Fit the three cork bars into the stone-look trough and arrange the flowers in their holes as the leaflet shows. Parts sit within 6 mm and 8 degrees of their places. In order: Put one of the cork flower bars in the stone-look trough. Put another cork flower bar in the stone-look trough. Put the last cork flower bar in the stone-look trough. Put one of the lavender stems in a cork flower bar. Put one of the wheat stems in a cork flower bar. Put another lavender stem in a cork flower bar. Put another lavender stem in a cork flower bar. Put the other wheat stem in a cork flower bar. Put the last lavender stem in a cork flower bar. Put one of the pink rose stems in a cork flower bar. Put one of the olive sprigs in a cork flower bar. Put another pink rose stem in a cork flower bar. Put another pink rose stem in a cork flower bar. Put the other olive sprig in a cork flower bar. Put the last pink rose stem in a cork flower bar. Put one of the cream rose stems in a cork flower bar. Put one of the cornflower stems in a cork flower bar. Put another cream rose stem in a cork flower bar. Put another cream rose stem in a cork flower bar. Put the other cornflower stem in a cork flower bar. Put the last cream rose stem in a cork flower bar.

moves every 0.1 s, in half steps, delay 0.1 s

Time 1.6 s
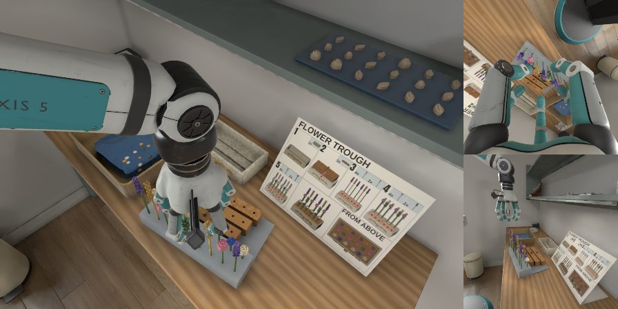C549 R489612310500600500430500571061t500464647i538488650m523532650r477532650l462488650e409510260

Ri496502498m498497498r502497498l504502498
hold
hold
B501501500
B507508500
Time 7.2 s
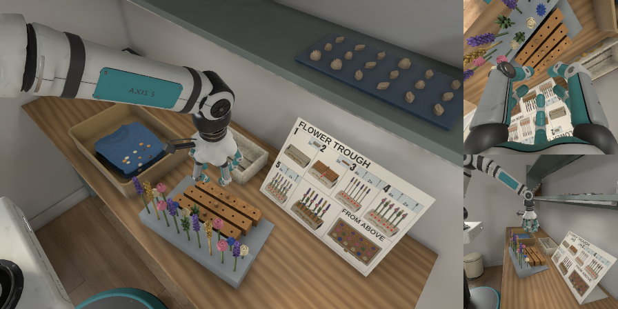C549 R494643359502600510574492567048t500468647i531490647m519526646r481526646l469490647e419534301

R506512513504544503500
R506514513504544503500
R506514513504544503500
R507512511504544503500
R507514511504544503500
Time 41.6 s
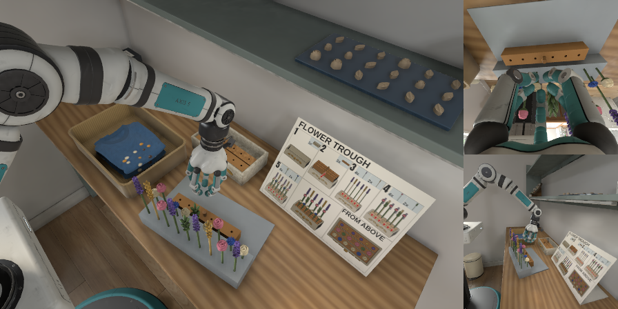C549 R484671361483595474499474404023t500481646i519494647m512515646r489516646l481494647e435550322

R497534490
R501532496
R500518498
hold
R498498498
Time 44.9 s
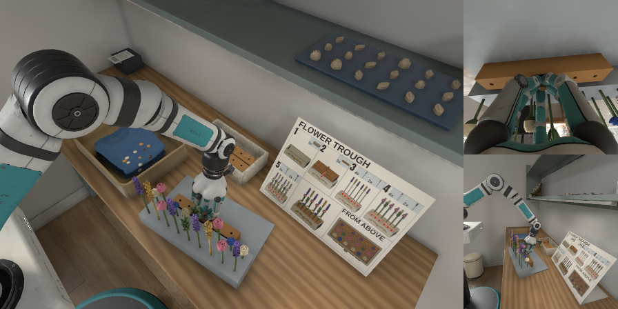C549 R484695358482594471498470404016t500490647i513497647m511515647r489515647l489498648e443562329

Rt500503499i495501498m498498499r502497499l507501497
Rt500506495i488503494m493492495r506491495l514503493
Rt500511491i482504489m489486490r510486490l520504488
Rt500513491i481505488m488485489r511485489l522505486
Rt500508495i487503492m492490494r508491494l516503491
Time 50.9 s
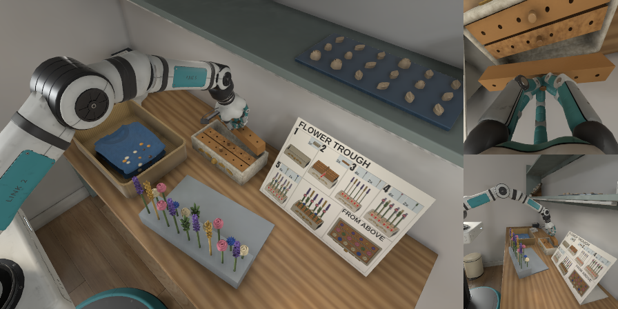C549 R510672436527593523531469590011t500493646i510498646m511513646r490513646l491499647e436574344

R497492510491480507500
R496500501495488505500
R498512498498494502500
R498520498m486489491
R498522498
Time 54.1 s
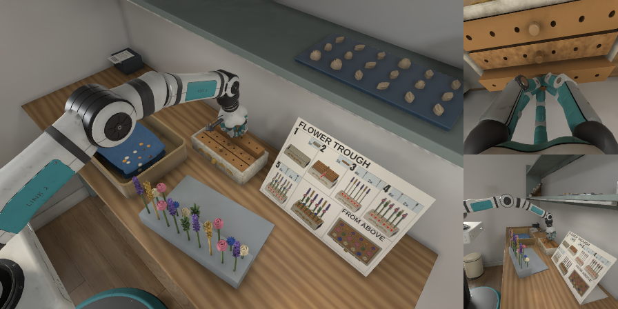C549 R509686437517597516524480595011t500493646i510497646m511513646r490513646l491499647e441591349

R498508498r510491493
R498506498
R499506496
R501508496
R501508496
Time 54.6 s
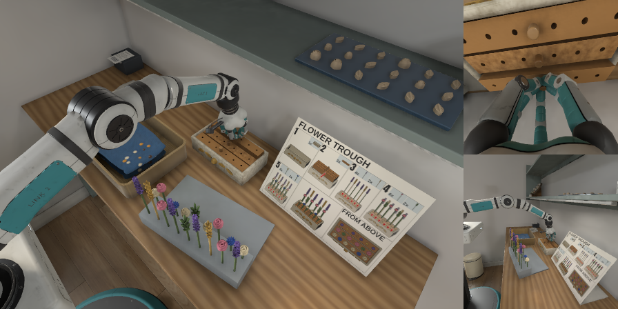C549 R509689437517597516524480595011t500493646i510497646m511513646r490513646l491499647e441593350

R500508498
R498506498l526501482
R499508496
R501508496
R500504498
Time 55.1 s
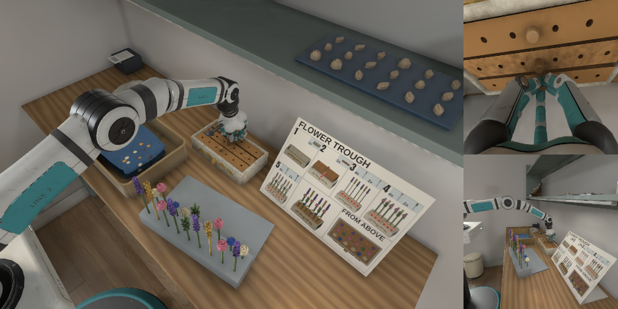C549 R509692437517597516524480595011t500493646i510497646m511513646r490513646l491499647e441594350

R499498496
Ri482504489
R500496498
Rl526502482
Rr509491493
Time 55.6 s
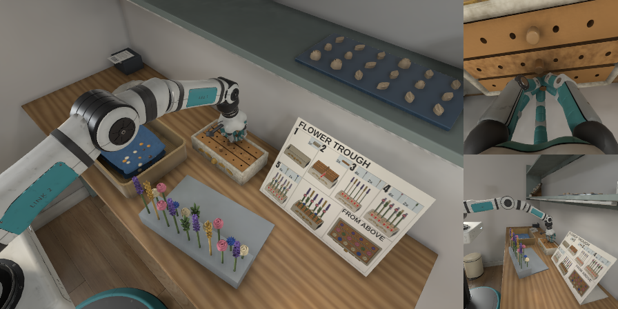C549 R509692437517597516524480595011t500493646i510497646m511513646r490513646l491499647e441594350

hold
Rt500509494i485503491m489491492r508492494l521502486
R500498498t500504498i494501497m496497497r503497498l509501495
Rt500499500i501500500m500501500r500501500l499500500
hold
Rm500501500r500501500
Rt500500499i500500499l500499499
Rt500498499i502499499m501502499r498502499l499499499
Rt500492500i506498499m504506500r496505500l494497499
Rt500491500i505498500l493496499
Rt500493501i504498501m502504501
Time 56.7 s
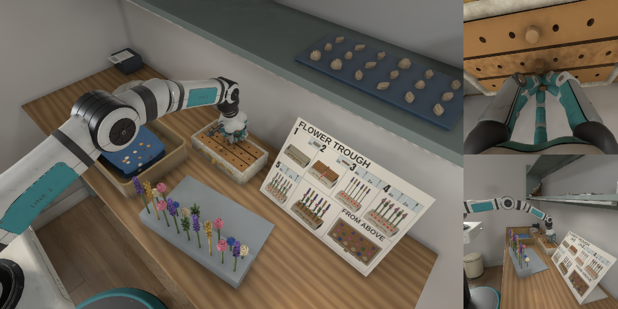C549 R509692437517597516524480595023t500486646i516496646m514518646r487517646l486497647e441595350

R499496496m500501501r500501501
R499488496m498499500r501499500
R499478496m498498500
R500466498m498498500r502498500
R500458498m498498500r502498500
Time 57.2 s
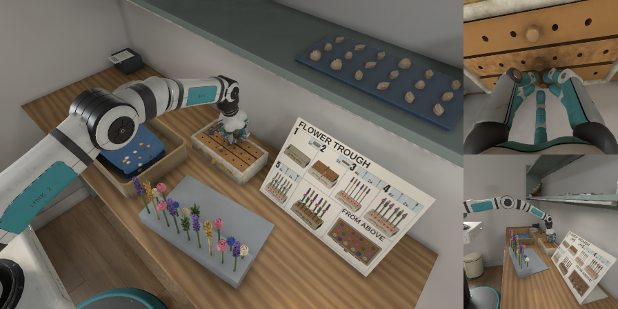C549 R509689437517597516524480595028t500481647i518494647m514519647r487518647l481495646e441592350

R499454496m498498500r502498500
R499454496m498498500r501498500
R499460496
R500468498
R500482498
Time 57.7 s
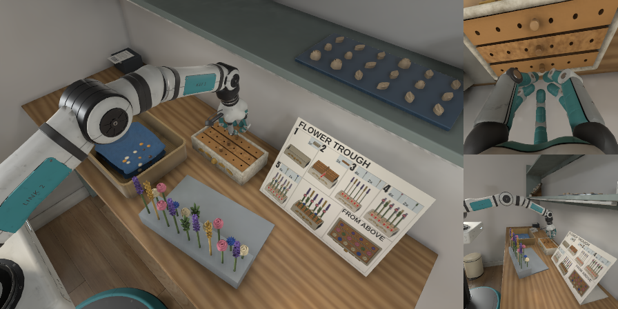C549 R509679437517597516524480595023t500481647i518494647m512516647r489516647l481494646e440587348

hold
R501496496
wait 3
Rt500497500i503499500m502503500r498503500l503501500
Rl507502496
Ri503499500m502503500l507502496
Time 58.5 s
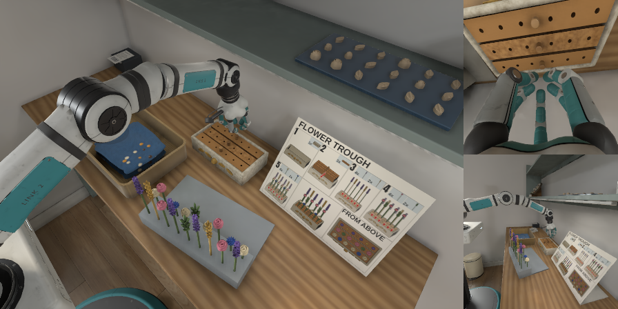C549 R509677437517597516524480595027t500479647i520494647m512518647r487517647l484495646e440586348

Ri503499500m502503500r498503500l507502496
Ri503499500m502503500r498503500l507502496
Ri503499500m502503500l507502496
Ri503499500m502503500r498503500l507502496
Ri503499500m503503500r498503500l507502496
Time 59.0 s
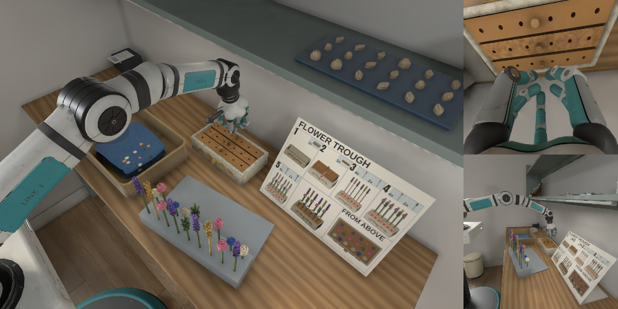C549 R509677437517597516524480595034t500478647i524493647m515522647r485521647l494498639e440586348

Ri503499499m503503500r498503500l506502495
Ri503499499m502502500r498503500l506502495
Ri503499499l506502495
Ri504498500l506502495
Ri497501501l506502495
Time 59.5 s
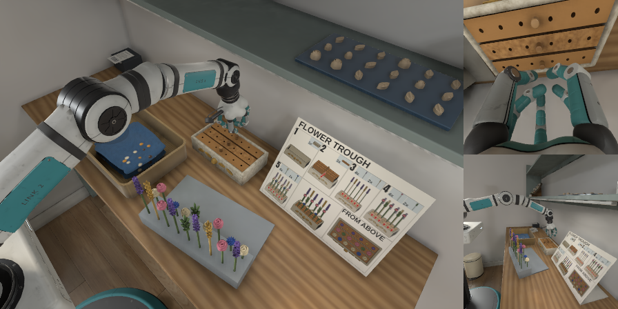C549 R509677437517597516524480595039t500478647i528491645m518525647r482525647l503501633e440586348

Ri497501500l506502494
Ri493502497l505502494
Ri493502497l505501494
Ri493502497l505501494
Ri493502497l505501494
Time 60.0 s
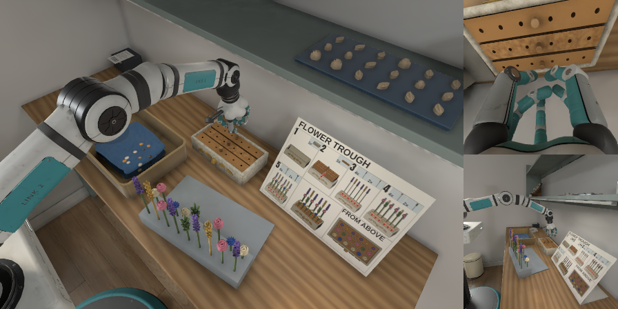C549 R509677437517597516524480595040t500478647i521493643m518525647r482525647l512504623e440586348

Ri493502496l505502494
Ri493502496l504502494
Ri493502496l504502494
Ri494502496l504501494
Ri494502496l504501494
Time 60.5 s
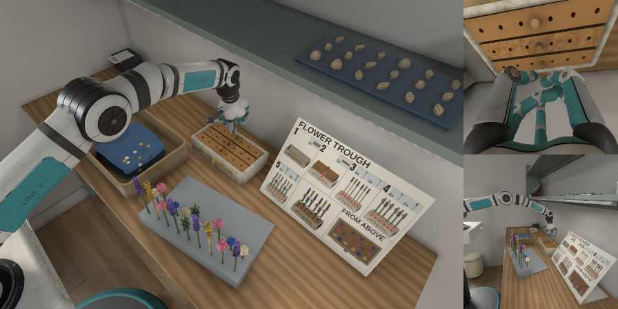C549 R509677437517597516524480595040t500478646i511496638m518525647r482525647l518506615e440586348

Ri494502496l503501495
Ri494502495l502500496
R499498496
R492498489i495502496l500500498
R485496480i496502496l500500498
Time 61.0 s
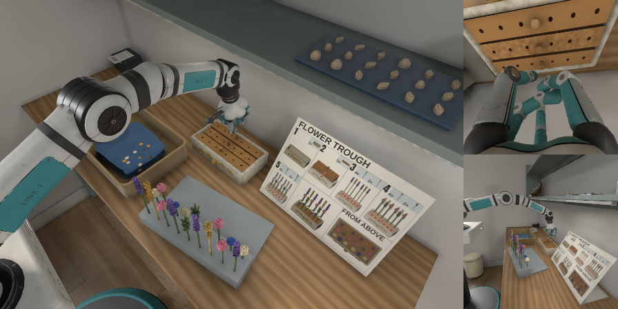C549 R508677436517597516524480595040t500478646i503499631m518525647r482525647l521507609e439584348

R472494468i496501496l500500498
R462494456i496501496l500500498
R453492447i496501496l500500498
R450490440i496501496l500500498
R445488436498500500500i496501496l500500498
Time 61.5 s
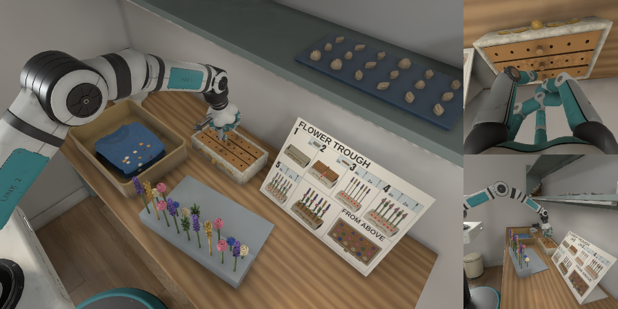C549 R498675425518597517523479595040t500478646i498501627m518525647r482525647l521507605e433566341

R439486429i496501496l500500498
R436482426i496501496l500500498
R436480424i496501496l500500498
R434480422i496501495
R434480424l499500498
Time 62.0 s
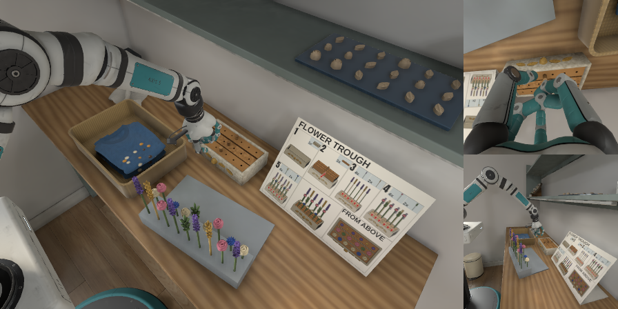C549 R480671405518597516523480595040t500478646i495501624m518525647r482525647l522507601e423547328

R436480426i496502496
R443482433500500502500i496502496l499500499
R457486447i496501495l499499498
R471490464i496501495
R484494482l499499498
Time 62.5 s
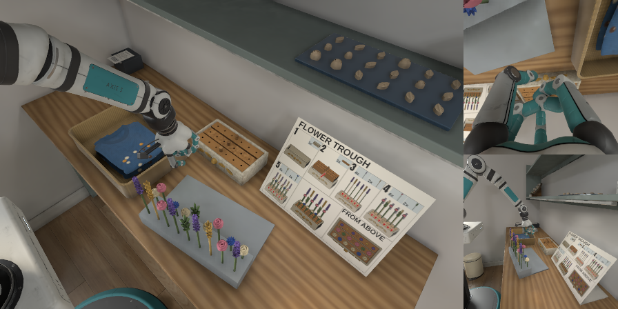C549 R466667390518597517523480595040t500478646i493502622m518525647r482525647l521507596e414538318

Ri497502495l499500498
R501498496i497502495
Ri497501495
Ri497501495
Ri497501495
R500494498i497501495
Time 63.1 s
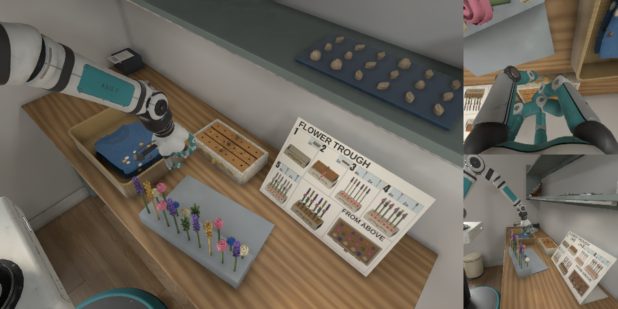C549 R465667389517597516524480595040t500478646i491503618m518525647r482525647l520507592e413537316

R500486498e500488500
R500474498i497501495e502474502
R500462498e502464502
R500454498e498458498
R500448498i497501495e497456495
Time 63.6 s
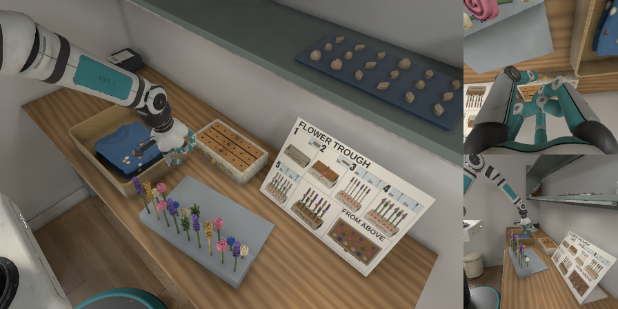C549 R465660389517597516524480595040t500478646i490503617m518525647r482525647l521507591e413529315

R501450496l499499502e497456495
R501454496e498458498
R500458498e500460500
R500462498i497501495e502462502
R501462496e502462502
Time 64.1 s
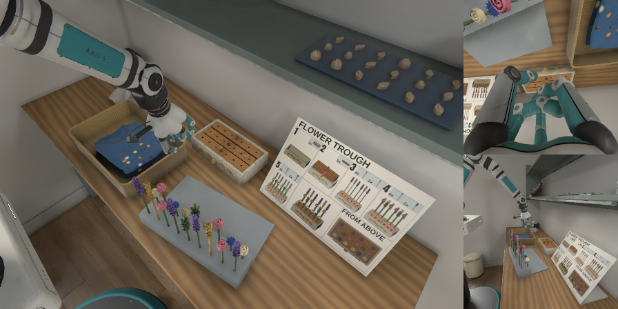C549 R465648389517597516524480595040t500478646i490503617m518525647r482525647l520507591e412520315

R501460496e500460500
R499458496e500460500
R498460498e500460500
R500460498e500462502
R500460498e500462500
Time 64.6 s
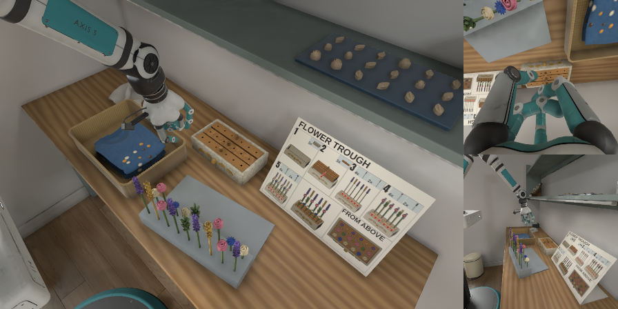C549 R465637389517597516524480595040t500478646i490503617m518525647r482525647l520507591e412507315

R501460496e500462500
R501462496e502462502
R501468496e503462505
R500478498e505472507
hold
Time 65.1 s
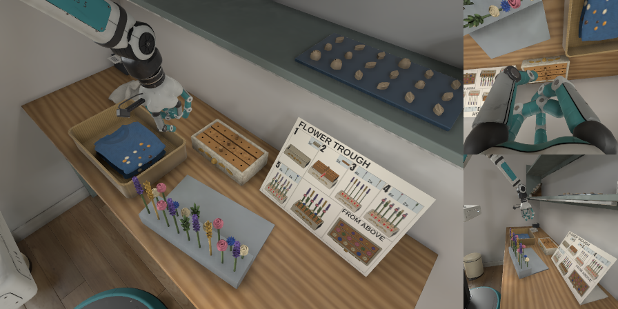C549 R465627389517597516524480595040t500478646i490503617m518525647r482525647l520507591e413497316

hold
hold
hold
hold
R486506498506496499500
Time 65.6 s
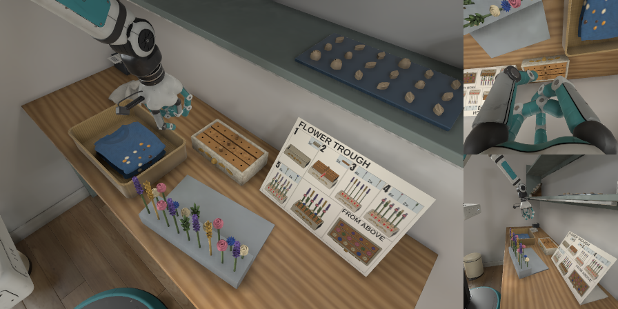C549 R465627389517597516524480595040t500478646i490503617m518525647r482525647l520507591e413497316

R472516500514492498500
R453524501521488497500
R443530500525486495500
R448530497521490493500
R456524496515492492500
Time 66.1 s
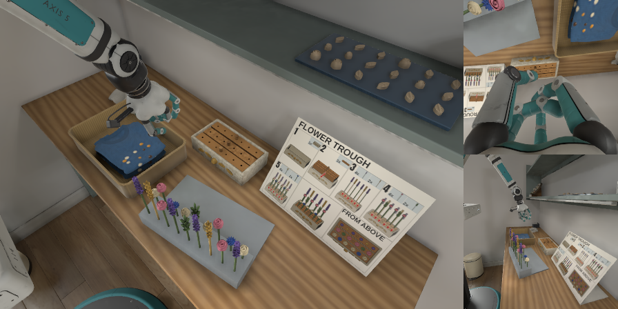C549 R455633390518593533514464592040t500478646i490503617m518525647r482525647l520507591e410496315

R458522498513494492500
R456524494510496489500
R455526490508496485500
R457526488503498482500
R462526484499500482500
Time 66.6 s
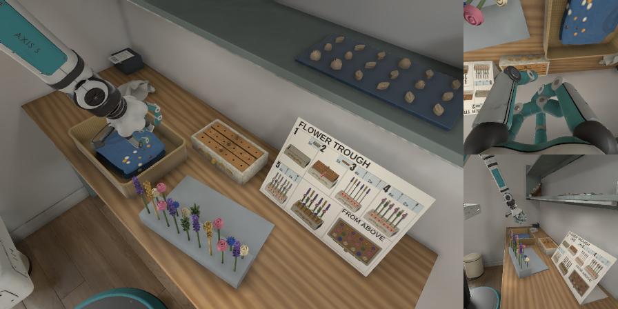C549 R444640390525587543506455589040t500478646i490503617m518525647r482525647l520507591e407496318

R466524481495502479500
R469524479493504479500
R471522480491506480500i497501495
R473520478489508480500
R475518476487508480500
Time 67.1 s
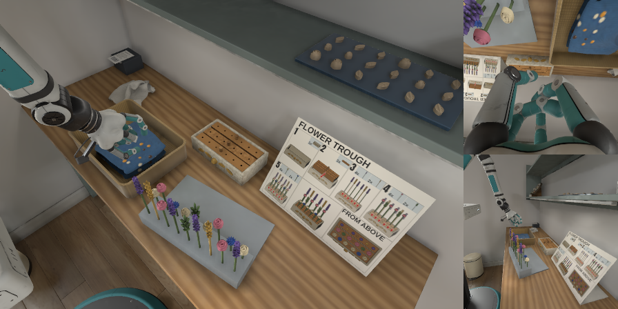C549 R434648385545582536499461592040t500478646i490503616m518525647r482525647l520507591e399501329

R475518474485510480500
R475518474483514479500
R476516472481516479500
R478514469481516477500
R480512467479518477500
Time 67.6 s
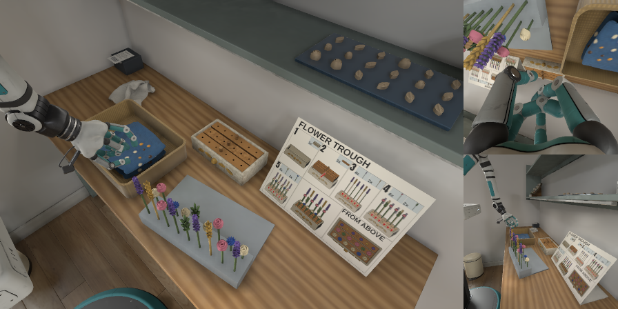C549 R428653378564575516504476597040t500478646i490503616m518525647r482525647l520507591e388509340

R481510465479522479500
R483508465481524479500
R485508464481524479500
R489506464480524481500
R497504465482522481500
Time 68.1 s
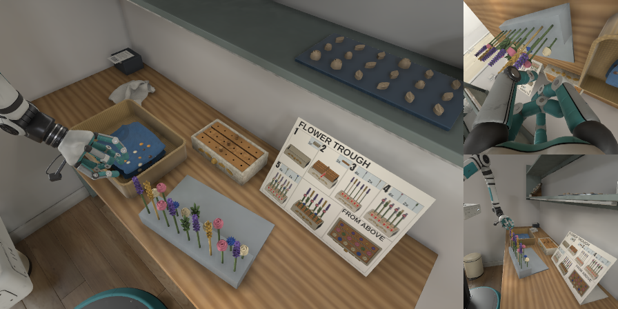C549 R424655369577562490519491598040t500478646i490503616m518525647r482525647l520507591e380518348

R505504466484520484500
R516504472490516488500
R525504477495510493500
R531504480
R531504484
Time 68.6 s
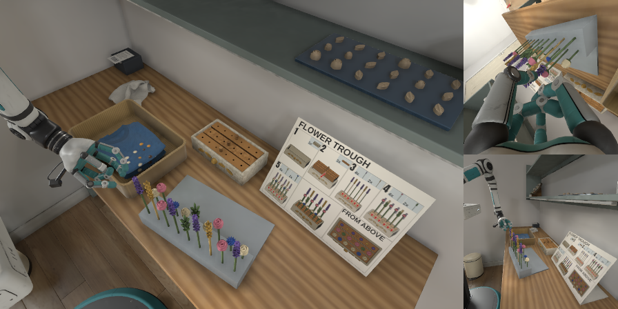C549 R427656360581550470535500594040t500478646i490503616m518525647r482525647l520507591e380526354

R519500493
R505498497
hold
hold
hold
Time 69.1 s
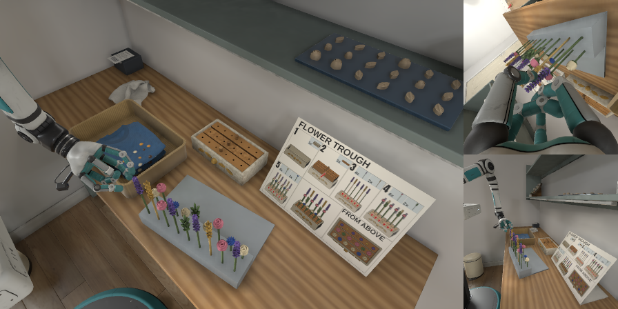C549 R431657359581550470535500594040t500478646i490503616m518525647r482525647l520507591e382526354

R511500495
R521500493
R525498492
R523498491
R521498491
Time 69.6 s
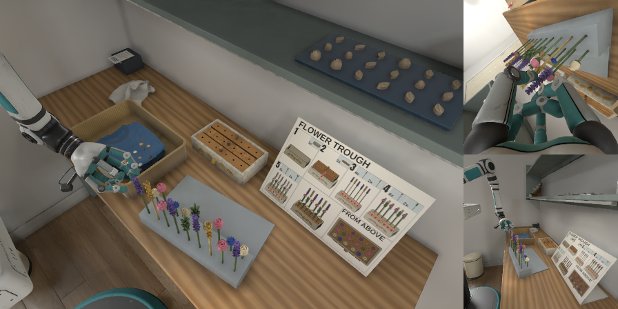C549 R434657358581550470535500594040t500478646i490503616m518525647r482525647l520507591e385526355

R520498491
R515498492
R509498493
R505498495
hold
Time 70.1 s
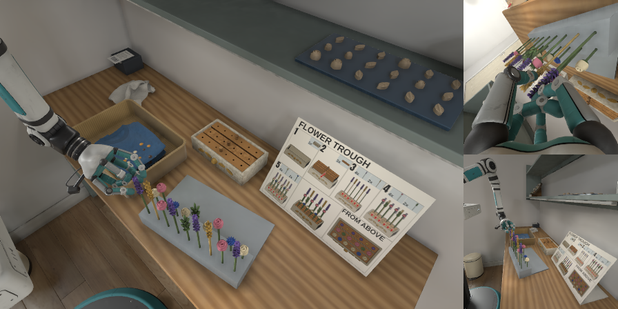C549 R439657356581550470535500594040t500478646i490503616m518525647r482525647l520507591e389526355

hold
hold
Rt500504500m498498500r501498500
Rm498497500r502497500
Rt500505500
Rt500505499m498496499r502497499
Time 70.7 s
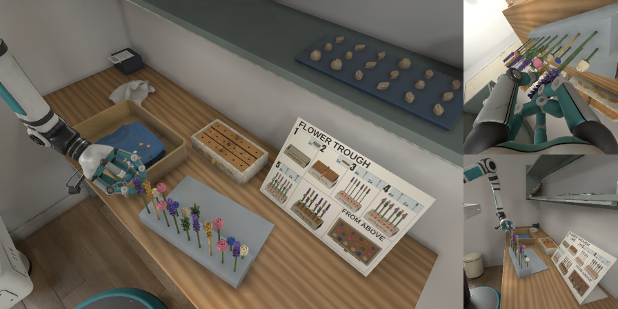C549 R439657356581550470535500594033t500482647i490503616m516522647r484523647l520507591e389526355

Rt500505500m497496499r503496499
Rt500505499m497496499
Rt500505499m497496499r502496499
Rt500506498m497496498r503496498
Rm497496498
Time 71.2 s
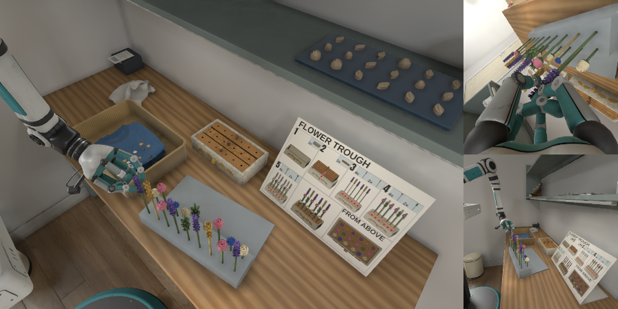C549 R439657356581550470535500594021t500489646i490503616m513518646r487518645l520507591e389526355

Rt500505499m497496498r503497499
Rt500505498
Rt500507497
hold
R498496498
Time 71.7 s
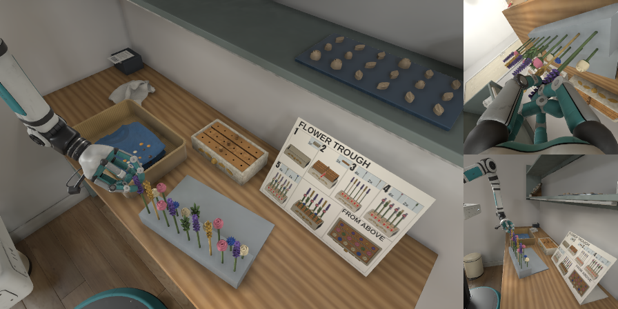C549 R439657356581550470535500594020t500490647i490503616m512518645r488518646l520507591e389526355

R496490497
R497476495
R499464496
R501456496
R501452496
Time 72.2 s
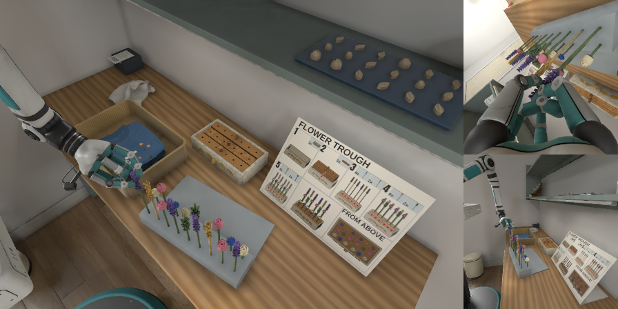C549 R439650356581550470534500594019t500490647i490503616m512518646r488518646l520507591e388520350

R500452498500500502500
R499452504501500504500
R498454516503500510500
R498458530504498517500
R509462550507494521500
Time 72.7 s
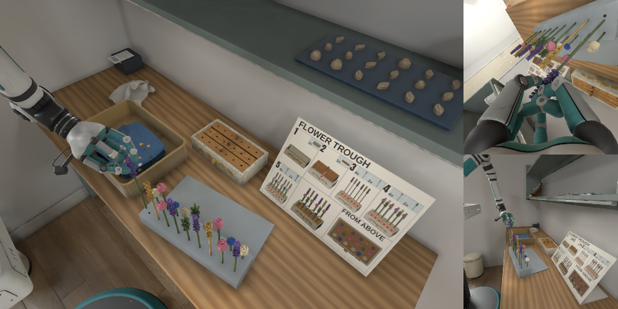C549 R438638359578555471534501594019t500491646i490503616m512518646r488518646l520507591e389510341

R523464562509492520500
R545468567510488512500
R563472568508486503500
R576476561505486497500
R583480556503484494500
